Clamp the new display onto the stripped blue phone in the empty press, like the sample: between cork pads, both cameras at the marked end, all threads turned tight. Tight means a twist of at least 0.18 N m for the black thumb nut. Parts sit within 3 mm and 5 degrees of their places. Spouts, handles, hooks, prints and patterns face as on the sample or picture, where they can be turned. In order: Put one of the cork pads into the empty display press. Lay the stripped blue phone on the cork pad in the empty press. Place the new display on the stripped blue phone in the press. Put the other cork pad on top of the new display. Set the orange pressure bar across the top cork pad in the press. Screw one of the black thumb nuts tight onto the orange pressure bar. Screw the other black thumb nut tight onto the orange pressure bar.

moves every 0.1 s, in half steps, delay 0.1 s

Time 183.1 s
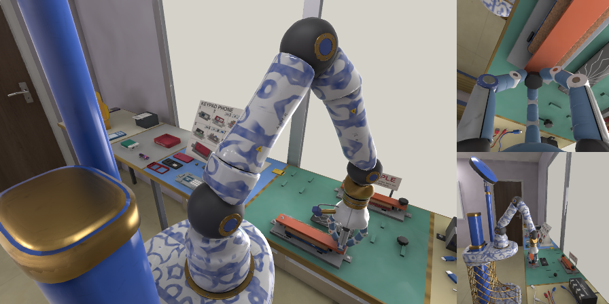C529 R582640374500600500564500577022t500481646i518510645m484508646e537509368

R502496504500610500500
R502496504500610500500
R502496504498608499500
R502496504498608499500
R502494504501608498500
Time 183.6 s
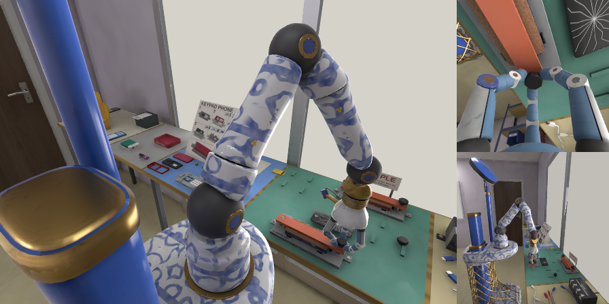C529 R582640374500600500599500486022t500481646i518510645m484508646e534511378

R502494504501610498500
R505494503500610500500i467479474m535483472
R505494503500610500500
R503494502499610497500e482520543
R503494502499610497500
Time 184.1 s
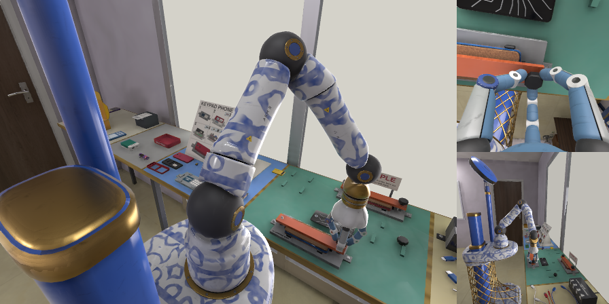C529 R582640374499600500540500408022t500482645i518510645m483509646e531515387

R503494502500610500500
R504494501500610500500
R504494501500610500500
R503494499501610498500
R503494499501608498500e483528537
